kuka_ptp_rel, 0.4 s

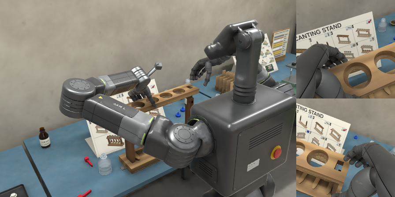R joints 50 50 -14 120 71 -96 52, 441 -231 346, 0 42 -91, 100 0 0, 73, tips 15 3 124, 21 90 126, 4 91 125, -12 91 121, -28 92 108. L joints 114 37 -108 113 70 -50 95, 483 27 302, -1 -43 -90, -100 3 0, 73, tips 17 1 125, 21 -88 126, 4 -88 126, -13 -88 122, -27 -90 109. Torso joints 338. Base. Camera -514 644 910, 76 -47 -45, -55 -84 -4

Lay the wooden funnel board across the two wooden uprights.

R: PTP_REL {A1 -0.07, A2 0.06, A3 0.09, A4 0.02, A5 0.06, A6 0.03, A7 -0.03}
L: PTP_REL {A1 -1.87, A2 -0.91, A3 -0.74, A4 0.13, A5 -3.38, A6 0.56, A7 2.42}
L: GRIP(58.7)
L: SET_thumb({thumb_x -1.1, thumb_y 0.0, thumb_z 0.0})
